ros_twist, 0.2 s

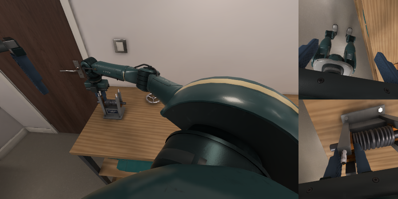R 604 -320 130, 0 0 -100, -85 -52 0, 24. L 351 -32 445, 0 0 -100, 0 -100 0, 110. Base. Head -54 41. Camera 78 -68 571, 44 -61 -66, -81 -58 0

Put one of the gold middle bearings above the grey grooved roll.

right_twist: {linear: {x: 0.000, y: 0.000, z: 0.000}, angular: {x: 0.00, y: 0.00, z: 0.00}}
right_gripper: {position: 0.039}
left_twist: {linear: {x: 0.000, y: 0.000, z: 0.000}, angular: {x: 0.00, y: 0.00, z: 0.00}}
left_gripper: {position: 0.110}
cmd_vel: {linear: {x: 0.000, y: 0.000}, angular: {z: 0.00}}
head: {pan: 0.00, tilt: 0.00}
